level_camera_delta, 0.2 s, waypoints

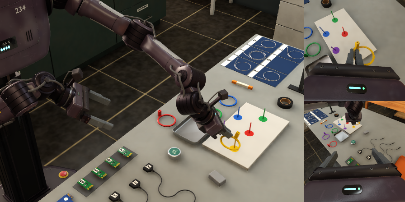R -141 807 972, 81 57 11, 15 -2 -99, 110. L 240 944 1032, 64 75 18, 22 5 -98, 5. Camera 1028, -1 62 79, 100 1 0

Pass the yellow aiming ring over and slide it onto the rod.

R500500500 L498503500500500497495
